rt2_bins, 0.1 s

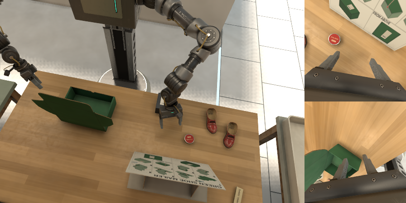R 495 -302 162, 17 37 -92, -71 -60 -37, 45. L 584 460 129, 39 17 -91, 35 -93 -2, 91. Base. Camera 1002 375 1144, -47 -3 -88, -16 99 5

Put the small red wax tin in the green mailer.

0 128 128 128 128 128 128 148 131 144 121 129 124 135 43 128 128 128
